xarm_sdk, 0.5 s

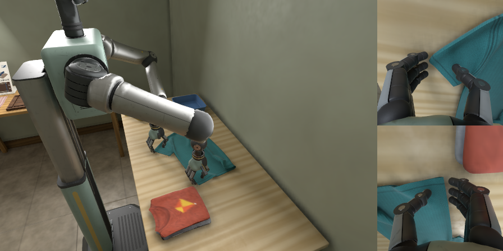R 463 -188 33, 0 0 -100, -100 -8 0, 35, tips 0 -27 145, 23 25 146, 0 25 147, -23 25 147. L 328 121 32, 0 0 -100, 100 8 0, 49, tips 0 34 145, 23 -33 146, 0 -33 147, -23 -33 147. Base. Camera 149 -894 897, 29 77 -57, 94 -35 0
right.set_servo_cartesian([463.2, -188.0, 33.5, -179.8, -0.1, -85.3])
right.set_gripper_position(234)
right.move_thumb(0.0, -27.0, 145.1)
right.move_index(23.0, 25.3, 146.5)
right.move_middle(0.0, 25.4, 146.6)
right.move_ring(-23.0, 25.3, 146.9)
left.set_servo_cartesian([328.4, 121.4, 31.8, 179.7, 0.0, 94.9])
left.set_gripper_position(332)
left.move_thumb(0.0, 34.0, 144.8)
left.move_index(23.0, -32.6, 146.4)
left.move_middle(0.0, -32.9, 146.6)
left.move_ring(-23.0, -32.8, 146.6)
base.move(0.0, 0.0, 0.0)

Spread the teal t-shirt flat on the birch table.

right.set_servo_cartesian([466.5, -187.3, 22.3, -179.9, -0.1, -85.3])
right.move_thumb(0.0, -26.8, 145.1)
right.move_index(23.0, 25.6, 146.4)
right.move_middle(0.0, 25.7, 146.5)
right.move_ring(-23.0, 25.1, 146.9)
left.set_servo_cartesian([327.0, 122.7, 21.2, 179.7, -0.1, 94.9])
left.set_gripper_position(333)
left.move_index(23.0, -32.9, 146.5)
left.move_middle(0.0, -33.2, 146.6)
left.move_ring(-23.0, -33.3, 146.6)
